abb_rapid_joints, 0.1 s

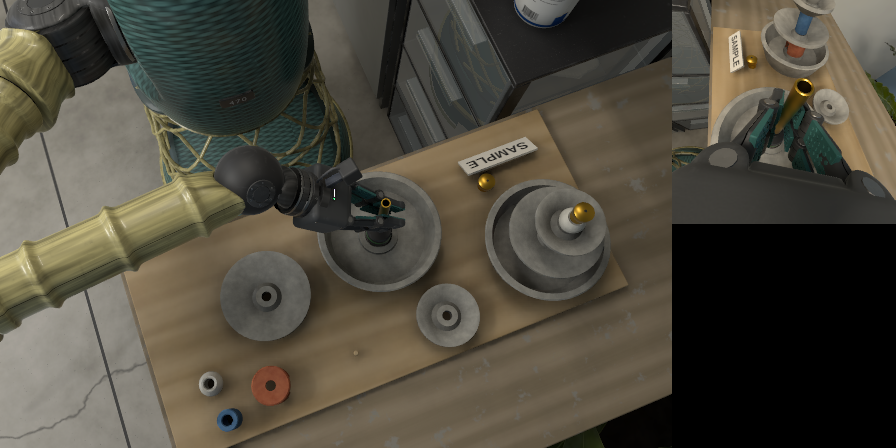R joints 113 35 84 138 70 41 51, 498 150 941, 28 73 -62, 93 -36 0, 12. Torso joints 427. Camera 707 4 1800, -25 8 -97, 33 94 0
MoveAbsJ [113.1,35.3,83.9,137.6,70.5,40.9,51.0], vmax, fine, tool0;
g_MoveTo 12.3;
Set_torso [426.8];

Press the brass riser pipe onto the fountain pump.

MoveAbsJ [112.5,35.3,83.5,137.8,69.2,40.9,51.5], vmax, fine, tool0;
g_MoveTo 0.0;
